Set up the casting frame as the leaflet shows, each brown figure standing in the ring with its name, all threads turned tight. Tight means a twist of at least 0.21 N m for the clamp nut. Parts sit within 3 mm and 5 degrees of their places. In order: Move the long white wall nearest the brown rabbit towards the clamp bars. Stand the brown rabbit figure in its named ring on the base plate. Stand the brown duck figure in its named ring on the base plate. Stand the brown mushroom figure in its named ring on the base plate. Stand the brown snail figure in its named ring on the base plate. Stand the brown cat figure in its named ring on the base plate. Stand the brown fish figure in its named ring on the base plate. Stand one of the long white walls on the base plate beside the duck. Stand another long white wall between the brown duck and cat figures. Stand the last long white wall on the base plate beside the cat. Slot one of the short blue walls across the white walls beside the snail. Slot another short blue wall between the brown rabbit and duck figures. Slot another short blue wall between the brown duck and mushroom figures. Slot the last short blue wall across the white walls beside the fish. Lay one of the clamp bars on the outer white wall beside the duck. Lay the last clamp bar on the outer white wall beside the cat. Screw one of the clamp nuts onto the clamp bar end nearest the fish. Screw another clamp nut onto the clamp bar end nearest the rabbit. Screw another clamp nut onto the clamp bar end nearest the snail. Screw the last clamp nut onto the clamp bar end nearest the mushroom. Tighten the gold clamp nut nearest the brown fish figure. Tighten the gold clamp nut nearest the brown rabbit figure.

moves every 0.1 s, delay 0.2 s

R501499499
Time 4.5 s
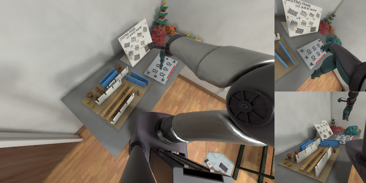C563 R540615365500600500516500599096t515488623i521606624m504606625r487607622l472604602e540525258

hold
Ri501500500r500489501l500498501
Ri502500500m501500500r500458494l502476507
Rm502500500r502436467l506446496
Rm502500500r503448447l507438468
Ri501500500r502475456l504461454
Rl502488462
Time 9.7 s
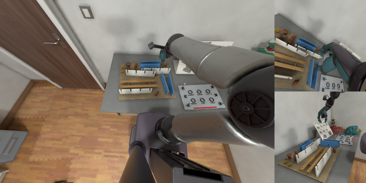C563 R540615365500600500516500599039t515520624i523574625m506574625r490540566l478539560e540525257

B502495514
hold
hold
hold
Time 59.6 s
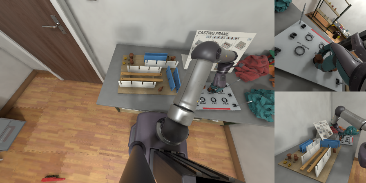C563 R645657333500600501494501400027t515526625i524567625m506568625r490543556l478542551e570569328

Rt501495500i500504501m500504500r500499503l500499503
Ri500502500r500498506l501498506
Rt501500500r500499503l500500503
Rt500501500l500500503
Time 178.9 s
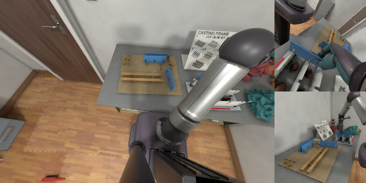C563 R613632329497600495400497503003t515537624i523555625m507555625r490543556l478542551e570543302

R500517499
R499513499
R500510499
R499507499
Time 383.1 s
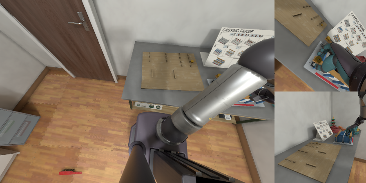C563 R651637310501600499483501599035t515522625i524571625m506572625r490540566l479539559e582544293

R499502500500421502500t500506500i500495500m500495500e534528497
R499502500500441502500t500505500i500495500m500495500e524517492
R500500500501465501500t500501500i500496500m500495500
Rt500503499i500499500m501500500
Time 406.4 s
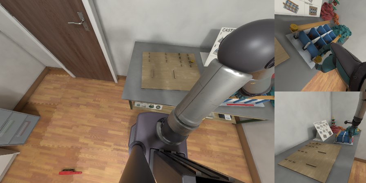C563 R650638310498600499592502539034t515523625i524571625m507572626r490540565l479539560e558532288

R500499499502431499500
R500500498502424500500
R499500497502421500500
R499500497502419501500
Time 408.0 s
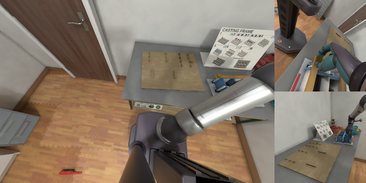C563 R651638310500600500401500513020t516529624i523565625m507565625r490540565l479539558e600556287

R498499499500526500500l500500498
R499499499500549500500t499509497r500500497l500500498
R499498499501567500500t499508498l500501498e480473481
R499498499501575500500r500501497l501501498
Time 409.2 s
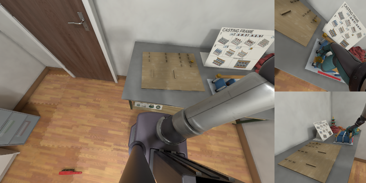C563 R650638310499600500525500597020t515530624i523564625m506565625r490541557l478542551e576535278

R501497500500555499500
R501497500500549499500
R500497500500545499500e460516561
R500496500499542499500t500509498i499496499
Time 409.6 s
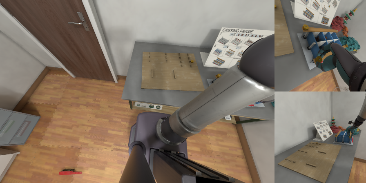C563 R650638310498600500583501556020t515531624i524564625m507566626r490543556l478542551e562531282

R500496500499544499500t500507498i499497499m499493497
R500496501499547499500t500508498i499496499
R499496500499553498500t501510497m499492497
R499497500499558498500t501511497i499495499
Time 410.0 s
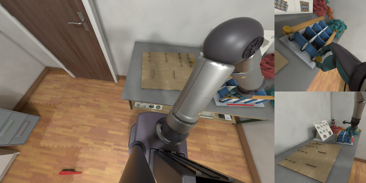C563 R650638310498600501599502511020t515530624i524564625m507566626r489543556l478542551e550538303

R499498499499563498500t501508498i499496499m500493498
R499499498499569499500t500507499i499496499
R499500497499568499500t500504499i500498499m500495498
R499499498499554499500t500501500i500499500m500499500e528556522
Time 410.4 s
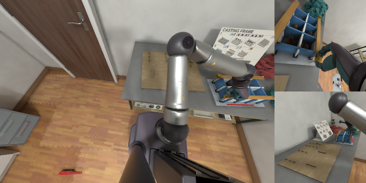C563 R650638310499600501588501453020t515531624i524565625m506566626r489543556l478542551e540565331

R499499498499528500500t501499500i500502500m500502500
R499498499500489500500t502497500i500503500m500506501
R499498499501457501500t502494500i500506500m500507500r500499501l500500501
R499498499501439501500t502494500m500504500r500498504l501498503
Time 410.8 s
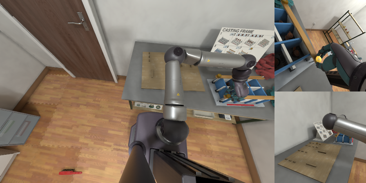C563 R650638309501600499546499411022t513529625i524566625m507566626r489543556l478542551e546585341

R498498499500433500500i499503500r500499503l501497504
R499498499500434499500t500498500r500498506l500499503e503403431
R499498500500437499500r500500504l500499502
R500497500500444498500r500500504l500500502
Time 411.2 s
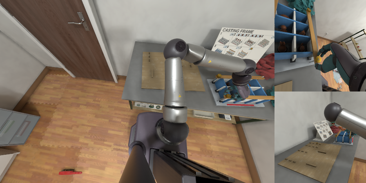C563 R651638309499600501584502446034t515523625i524571625m507572626r490541559l478540553e541568333

R501496500500450498500r500501503
R501496500501455498500r500500502l501500502
R501495500501456498500r500500502
R500495500501456498500l501500502
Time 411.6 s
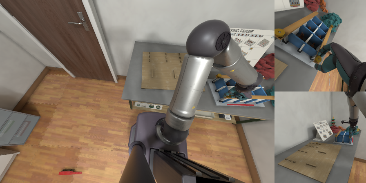C563 R650638310498600500600502506034t515522625i523571625m507572626r490541563l478540556e549540307

R500495500501454498500r500499501e533489449
R500496500502449498500l500500502e534498466
R500498500502439499500
R500499499502430499500
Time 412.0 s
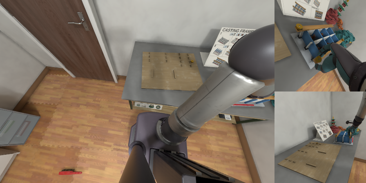C563 R650638310498600499586502551035t515522625i523571625m507572626r490541565l479539558e560531284

R500499498502423500500
R500499497502420500500
R500500497502420501500
R500500498501420501500t500506500i500495500m500494500
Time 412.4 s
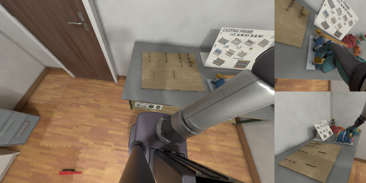C563 R650638310500600498532502595035t515522625i523571625m507572626r490540566l478539560e574534278

R499502499501420502500
R499503500500429502500i500495500m500494499e540537516
R499502499500451502500t500505500i500495500m500495499
R499501499t500502499i500499500m500498499
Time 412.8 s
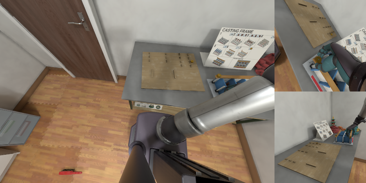C563 R650638310502600500448501586027t515526625i523568625m507568626r490540566l478539560e590544279

Rt500507498i500498499m500496499r500500499l501500499
Rt500511497i499496499m499494498r500500497l501500497
Rt500512497i499495499
Rt500512497m500493498r500500497
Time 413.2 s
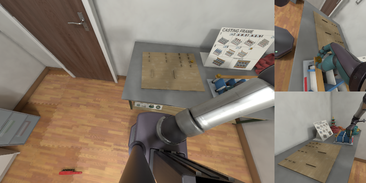C563 R650639309500600500418500557022t516528624i523565625m507565625r490540566l479539559e597551282

R499499500500501500500t501517495i499493498m500491497r500500497l501500498
R499499500500505500500l501500498
R499499500500512500500t501518494i499492497m499490496r500500497l500500498
R499499500500523499500r500501497l500500498
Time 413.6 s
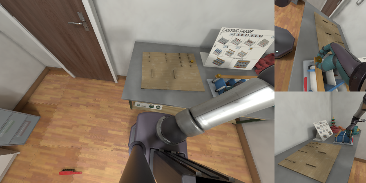C563 R650639310500600500418500557020t516529624i523564625m506564625r490540562l479539556e597551282

R499499500500532499500t501520494m500489496l500500498
R499499499500538499500t502522492i499491497m500487495r500501497l500501498
R499499499500541500500t503525491i499491497m500486494l500501498
R499499499501541500500t504526490i499490497m499485494r500501498
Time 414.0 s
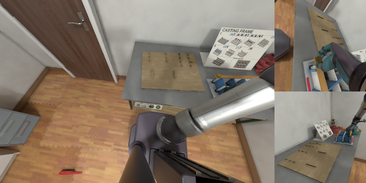C563 R650639310500600500430500571019t514530624i523563625m506564625r490541559l479540554e595548281

R500499499501542500500l500501499
R500499499500542500500t507526490r500501499
R500499499500542500500e470482499
R499499500500542499500
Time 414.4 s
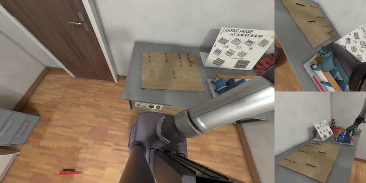C563 R650639310500600500467500594018t511530624i525562624m507565626r490541557l478541552e588542278

R499499500500539499500t510525491m499484493r499501500
R500499499500531499500
R500499499500523500500
R500499499500518500500t513525491i497491497
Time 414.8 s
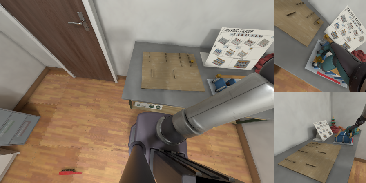C563 R650638310500600500511500599017t510531623i525561624m507565626r490542556l478541551e579537278

R500500500500498500500
hold
Rt514525491i496490497
hold
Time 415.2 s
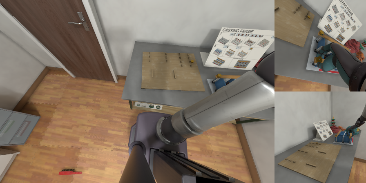C563 R650638310500600500531500595017t510531623i525561625m506565626r490543556l478541551e575535278

hold
R501499499500504500500
R501498499500508500500
R501498499500512499500t513526490i497489496
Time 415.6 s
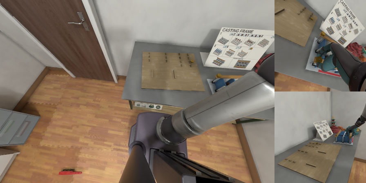C563 R650638310500600500523500597018t512530624i524562625m506565625r490543556l478541551e576535278

R501498499499513499500
hold
R502498499500506500500
hold
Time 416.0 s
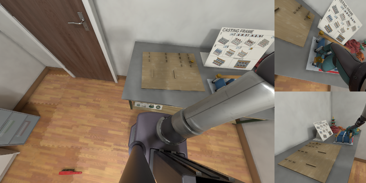C563 R650638310500600500532500595018t514530624i524562625m506565625r490543556l478541551e575534278

hold
hold
R500500499500500500500
hold
hold
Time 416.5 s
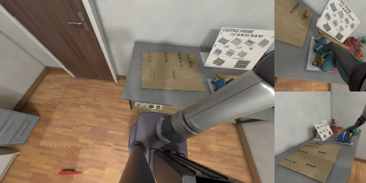C563 R650638310499600500536500593018t514530624i524562625m506565625r490543556l478541551e574534278

hold
R500500499500500500500
hold
Rt513527490
hold
R500499499t509519494i498492497m500488495
R501499499500502499500t503506499i499498499m500496499
R501498499500503499500t500499500i500501500m500501500
Rt500497500i500503500m500503500
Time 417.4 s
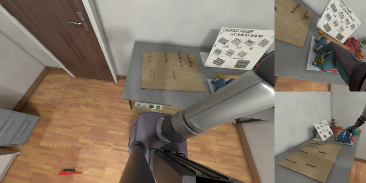C563 R650638310499600500535500594018t514530624i524562625m506565625r490543556l478541551e574534278

R501499499t500495500i500505500m500505500
Rt501492500i499508500m500508500r500499504l500499504
Rt501494500i499508500m500505500l500499503
Ri499504500r500498507l501498506
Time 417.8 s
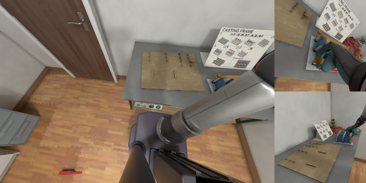C563 R651638310500600500537500593025t514527624i524566625m506568626r490543556l478541551e573534278

hold
Ri500499500r500499505l501499504
Rr500500502
Rr500500502
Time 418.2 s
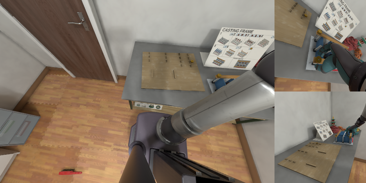C563 R651638310500600500537500593037t515521624i523573625m506573626r490540563l478539557e573534278

Rl500500501
Rt500501500
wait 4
R500499500
hold
hold
R499498500
R499491500
R499482500
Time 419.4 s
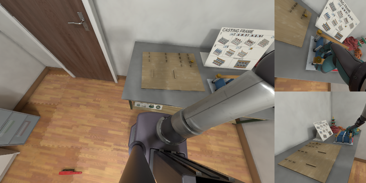C563 R651638310500600500537500593036t515522624i523572625m506573626r490540566l478539560e574534278

R499476499
R500474499
R499481499
R499489500
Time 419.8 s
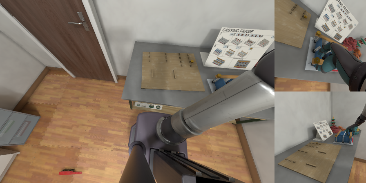C563 R651634310500600500537500593036t515522624i523572625m506573626r490540566l478539560e571533277

hold
hold
hold
R500499499
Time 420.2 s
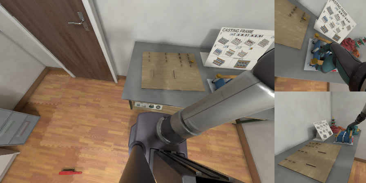C563 R651630310500600500537500593036t515522624i523572625m506573626r490540566l478539560e569532276

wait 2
B500497500
B500490500
B500479500
B500467501
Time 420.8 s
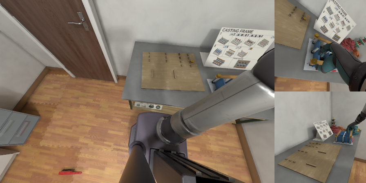C563 R651629310500600500537500593036t515522624i523572625m506573626r490540566l478539560e569532276

B500456501
B499448501
B499441501
B500437501
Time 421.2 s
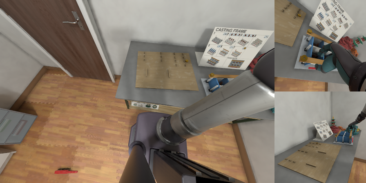C563 R651629310500600500537500593036t515522624i523572625m506573626r490540566l478539560e567532277

B500434501
B500433501
B499434501
B499438500
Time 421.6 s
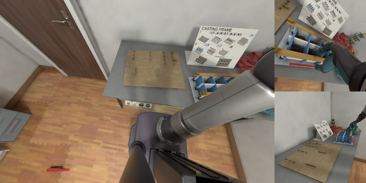C563 R651629310500600500537500593036t515522624i523572625m506573626r490540566l478539560e566532277

B499443500
B500450501
B500459501
B500469501
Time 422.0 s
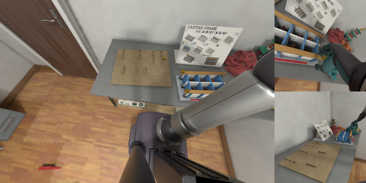C563 R651630310500600500537500593036t515522624i523572625m506573626r490540566l478539560e566532277

B500480500
B500491500
hold
hold
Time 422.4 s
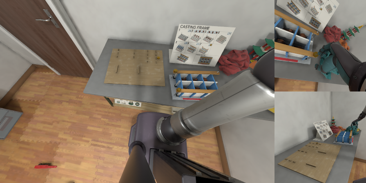C563 R650630310500600500537500593036t515522624i523572625m506573626r490540566l478539560e568532276

hold
hold
hold
hold
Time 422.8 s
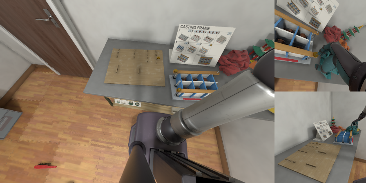C563 R651629310500600500537500593036t515522624i523572625m506573626r490540566l478539560e569532276

R497499502
R494499505
R485499516500499500500
R474499527500498500500
R461499542500497500500
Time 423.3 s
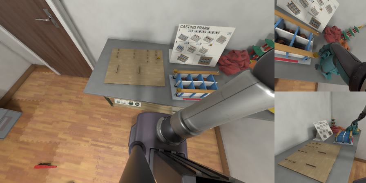C563 R650629311500600500537500593036t515522624i523572625m506573626r490540566l478539560e569532276

R450499553500497500500t500499500i500501500
R443499561500497500500
R439499566500496500500
R438500567500496500500
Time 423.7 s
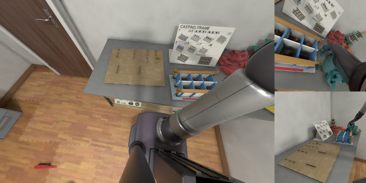C563 R638629324500600500534500594036t515521624i523573625m506573626r490540566l478539560e563530276

R437499568500496500500
R436500568500496500500
R437499568501496500500
R437499568501496500500
